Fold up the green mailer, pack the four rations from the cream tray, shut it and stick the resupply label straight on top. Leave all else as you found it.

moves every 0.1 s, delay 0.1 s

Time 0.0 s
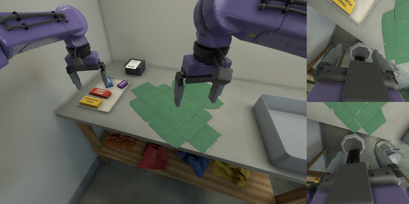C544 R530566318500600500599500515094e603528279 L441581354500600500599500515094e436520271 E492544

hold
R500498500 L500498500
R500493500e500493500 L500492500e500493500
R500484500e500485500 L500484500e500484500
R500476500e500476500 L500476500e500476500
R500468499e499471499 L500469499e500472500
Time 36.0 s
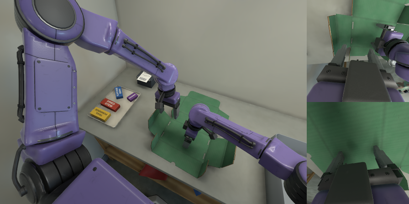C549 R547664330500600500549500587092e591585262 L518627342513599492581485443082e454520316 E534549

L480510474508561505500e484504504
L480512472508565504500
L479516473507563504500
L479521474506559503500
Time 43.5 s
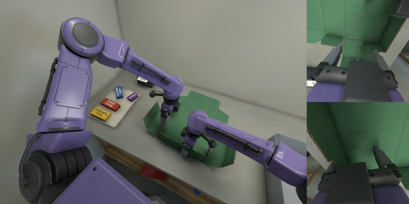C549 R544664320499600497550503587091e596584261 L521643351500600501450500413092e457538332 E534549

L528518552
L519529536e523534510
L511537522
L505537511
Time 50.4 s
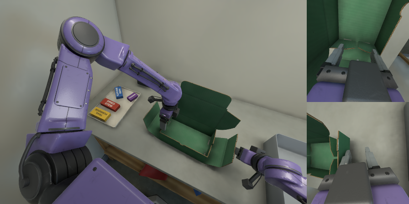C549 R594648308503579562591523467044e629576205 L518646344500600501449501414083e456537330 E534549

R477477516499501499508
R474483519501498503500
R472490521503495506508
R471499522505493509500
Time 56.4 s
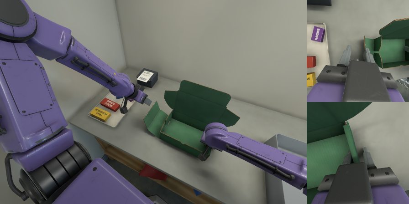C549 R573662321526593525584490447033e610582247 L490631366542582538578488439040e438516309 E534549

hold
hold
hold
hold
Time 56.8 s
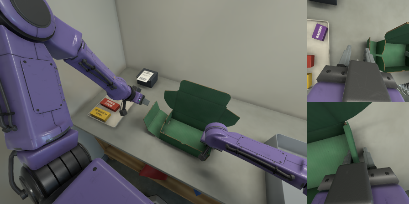C549 R573662321526593525585491447033e610582247 L488634368543581541581486442040e444516311 E534549

L501501501
hold
L501505500499500499500
L502511500498501497500
L505521499497502495500
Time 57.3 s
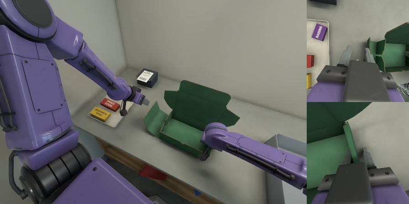C549 R573662321526593525584491447033e610582248 L488634368543580541581486442040e444516311 E534549

L508532497495503493500
L512538494495504492500
L517539492495504492500
L520529490
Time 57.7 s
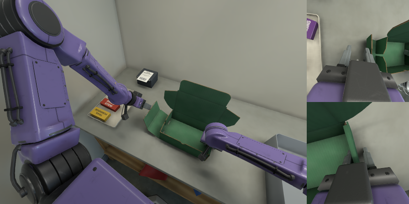C549 R573662321526593525585491447033e610582247 L491644366551579535577477441040e440523318 E534549

L523513489500499500500
L523496488503497504504
L521484488504495507500
L521477489503496506508
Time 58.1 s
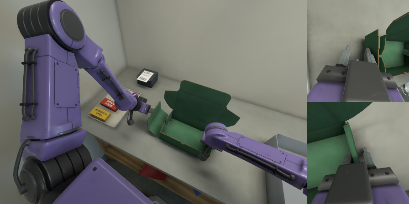C549 R573662321526593525584490447033e610582247 L498647363551578536577476441044e450526322 E534549

L522477489
L526480488499501499508
L530486487497504495500
L533494486496506492508
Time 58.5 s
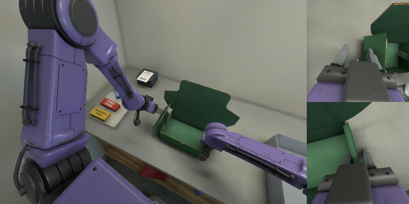C549 R573662321526593525584491447033e610582248 L505640359548579538579480442060e462519314 E534549

L534503486495508491500
L534509486494508490500
L534514485495507491500
L530516485497503495494
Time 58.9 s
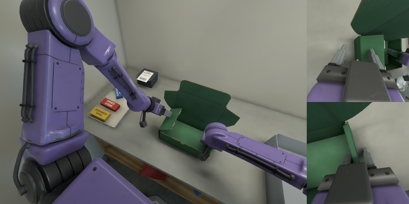C549 R573662321526593525584491447033e610582247 L516641354558576529572469438068e458521318 E534549

L525516486501498503500
L518516488505493509486
L511516492507491512500
L504516495507490513500
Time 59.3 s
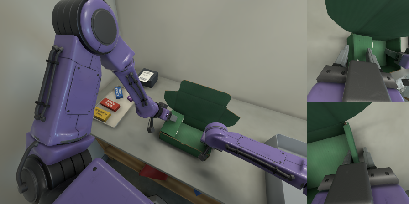C549 R573662321526593525584490447033e610582248 L524645350555577532574472439054e470524318 E534549

L499515498507490513497
L498512499506491511500e544506469
L499508500e516504491
Le490501511
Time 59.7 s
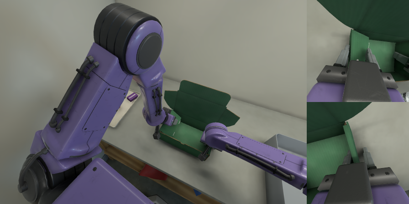C549 R573662321526593525584491447033e610582248 L524649349541581543583486446051e491524305 E534549

Le476500523
L499502502500500501500e470501527
L500502501500500501497e470502526
L499505501502497504500e494504508
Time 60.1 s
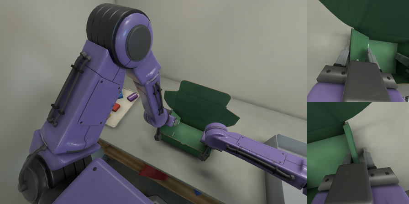C549 R573663321526593525584491447033e610582247 L524650349539581544584489447051e487525310 E534549

L497509501504493509492e526505484
L495514502506490513500e550509466
L494516502507490514500e554513462
L494513503506492511500e534512478
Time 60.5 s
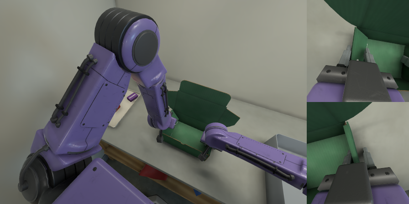C549 R573663321526593525584491447033e610582248 L523653349528582550588499453041e490526309 E534549

Le508508499
L497504502e487503518
Le476502528
L499502501500499500495e472504532
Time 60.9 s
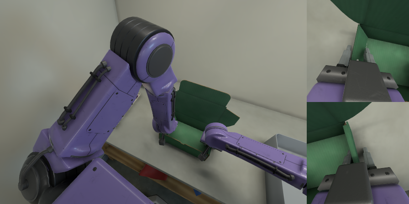C549 R573662321526593525584491447033e610582248 L522655349519581555590507458041e496529305 E534549

L497504503501498502500e481506523
L494507504502497504490e496508511
L492509505e505508503
L493510505501497503490e507508502
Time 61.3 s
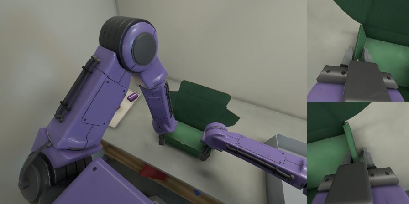C549 R573662321526593525584490447033e610582248 L521655350517581556591509459030e490530313 E534549

L495510505500498502490e505507502
L497509503500499502490e505506501
hold
L499507502501499502500
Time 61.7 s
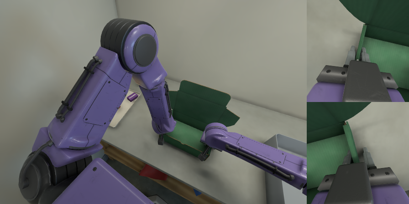C549 R573662321526593525584491447033e610582248 L519656351516581556591510460019e490531314 E534549

L499510502
L499513502
L500515502
L500516502
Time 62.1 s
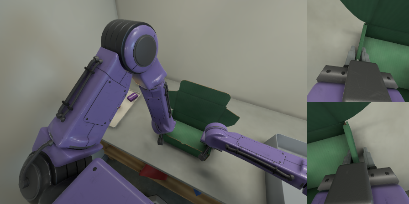C549 R573662321526593525584491447033e610582248 L519657351516581556591510460019e490531315 E534549

L500514502
hold
hold
hold
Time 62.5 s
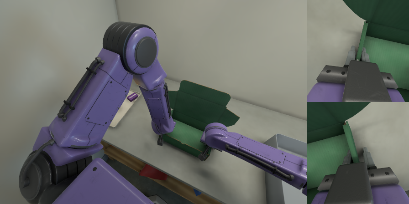C549 R573662321526593525584491447033e610582248 L519659351516582555591510459018e490533316 E534549

L501510502
L501511502502498501508
L501513502
L501514502
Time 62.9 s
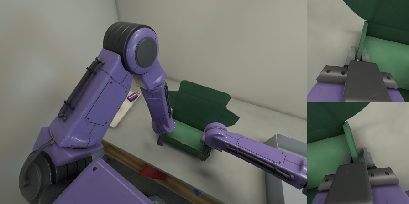C549 R573662321526593525584491447033e610582248 L519659351515582555591510460019e490533316 E534549

L501513502503499501508
L501512502503499500500
L502511503503499500508
hold
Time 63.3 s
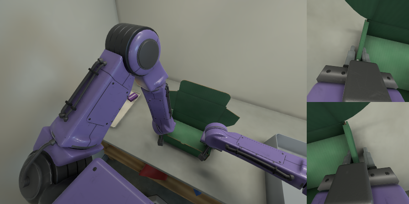C549 R573662321526593525584491447033e610582248 L519660351514583554591511460020e491533316 E534549

L502510503
hold
hold
L502512503504499499510
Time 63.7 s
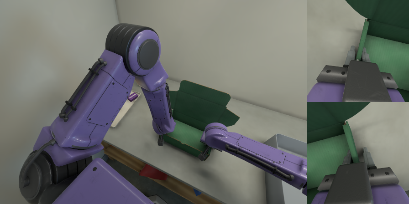C549 R573662321526593525584491447033e610582248 L519660351514583554591511460020e491534316 E534549

R500505500 L502511503503499499500
R499495501500499501500 L502501502501500499500
R499481502502497501509 L503487501498501499512
R498459503504496502500e511481489 L503464501493503498500
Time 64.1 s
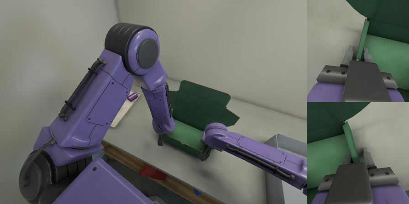C549 R573662321526593525585491447034e610582247 L518660350514584552591510460042e490533315 E534549

R500439503507495504500 L501443500489506498500
R504432497505494507500 L490437499486512501500
R513433489502495511500 L477444503486521504500
R528441478496495516500e528482451 L457462512488533509500
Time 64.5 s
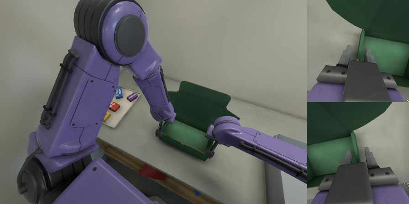C549 R573644321519593532588498452042e615574242 L517645350518590541587505452042e485521306 E534549

R541449469491496521500e529490441 L438479520491544513500
R549454462487496524500e526496438 L423491523493549515500
R551456459486497525500 L415498522494550515525
R545462463487497523500 L411501518495546514500e454502521
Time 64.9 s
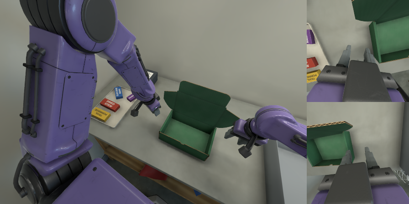C549 R585628311497597523588513455042e623569225 L498637355520595522556508417044e474513301 E534549

R536470470490498518500 L409503515496541513500e456504519
R523482481494498512500 L408505513497536511500e457506516
L408506512497533510500
L407507511497531510500
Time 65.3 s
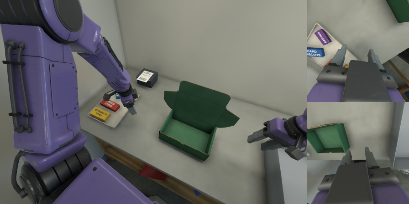C549 R596618302478597513586525455042e627568214 L470638360515598510513508401067e458514308 E534549

L407506510497531510500
L407506510497530510500
L410506509497529510500
L421506508498525509500
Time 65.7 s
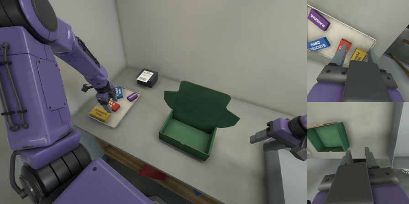C549 R597617302477597513586526456042e627568213 L441639363507600503478504403067e445517311 E534549

L437505507499520507500
L460503504499513505500
L479501502
hold
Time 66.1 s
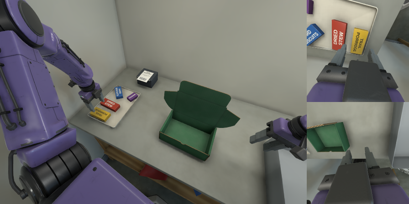C549 R597618302477597513586526456042e627568213 L423641365501600500458500409067e435521313 E534549

hold
hold
hold
hold
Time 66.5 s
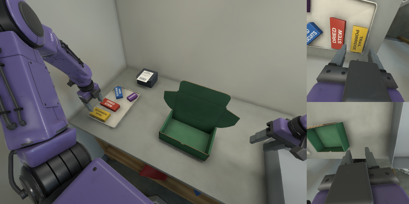C549 R597618302477597513586526456042e627568213 L421641365500600500457500410067e434521313 E534549

hold
R500499499
R500499498499500500500
hold
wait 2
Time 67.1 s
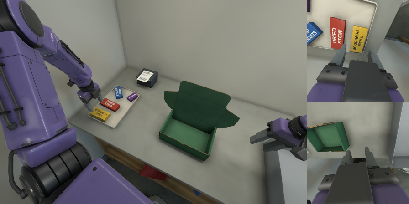C549 R597617301477597512586526455042e627567213 L421641365500600500457500410067e434521313 E534549

L500512500e500507508
L500526500e498515515
L499542500e496525523
L498550500e493531525
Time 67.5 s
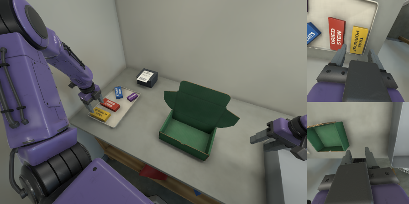C549 R597617301477597512586526455042e627567213 L421645365500600500457499410067e434523315 E534549

L499545500e494529522
L499533499e495522516
R500500500 L500518499e497512509
L500508499501500500497e498506504
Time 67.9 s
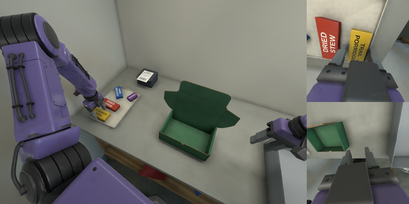C549 R597617301477597512586525455042e627567212 L421659365500600499457499410067e432532322 E534549

Le499502501
hold
L500500500500500500497
hold
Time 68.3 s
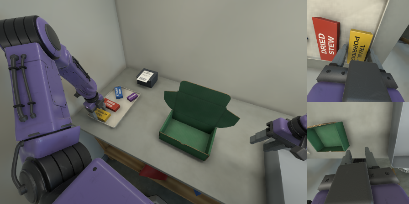C549 R597618301477597512586526455042e627567213 L421660365500600500457500410061e432533323 E534549

L500500500500500500497
hold
L500500500500500500497
hold
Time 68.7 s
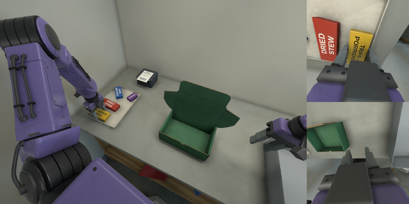C549 R597618301477597512586526455042e627567213 L421660365500600500457500410055e432533323 E534549

L500500500500500500497
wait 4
Le492501497
L500498500
L500489500
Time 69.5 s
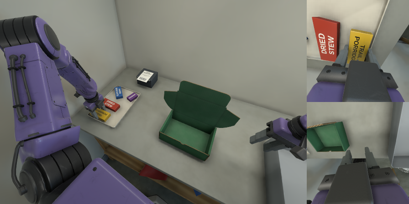C549 R597618301477597512586526455042e627567213 L421660365500600500457500410054e431533323 E534549

L501477500
L506462499500497500500
L515453497500492500500
L534456495500480500500
